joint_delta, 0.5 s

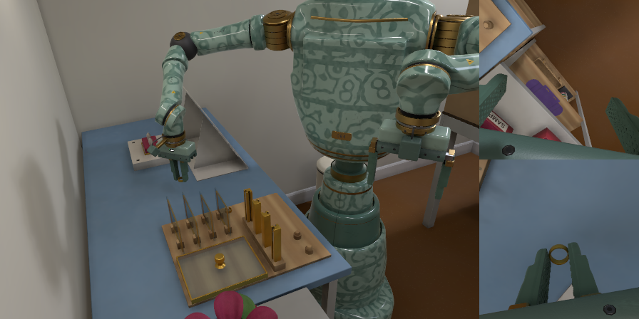R joints 80 72 -104 99 -121 75 4, 406 -426 78, 0 0 -100, 9 -100 0, 21. L joints 102 41 -95 95 130 -108 88, 499 209 275, 0 0 -100, 0 100 0, 110. Torso joints 379. Base. Camera 1160 239 685, -75 -44 -49, -48 88 -6

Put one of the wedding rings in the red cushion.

R496618520409579498270491 B500500500
